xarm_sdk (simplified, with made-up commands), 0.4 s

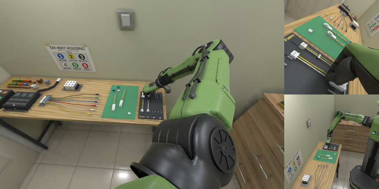R 365 -525 828, 5 -3 -100, 86 51 3, 0, tips 18 40 124, 17 49 125, 6 44 67, -10 41 60. Head -55 48. Camera 93 -62 1456, 38 -55 -74, -82 -57 0
arm.set_servo_cartesian([365.0, -525.4, 827.8, 178.3, 3.0, 120.7])
arm.set_gripper_position(0)
arm.move_thumb(17.7, 40.4, 124.3)
arm.move_index(17.5, 49.4, 125.1)
arm.move_middle(6.2, 43.8, 67.0)
arm.move_ring(-10.2, 41.4, 59.6)
head.move(-55.0, 48.1)

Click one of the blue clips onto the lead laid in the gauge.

arm.set_servo_cartesian([363.5, -524.6, 828.1, 177.9, 1.9, 121.6])
arm.set_gripper_position(1)
arm.move_thumb(15.4, 43.2, 122.4)
arm.move_index(17.1, 48.9, 123.9)
arm.move_middle(6.3, 43.8, 71.9)
arm.move_ring(-10.2, 40.4, 63.3)
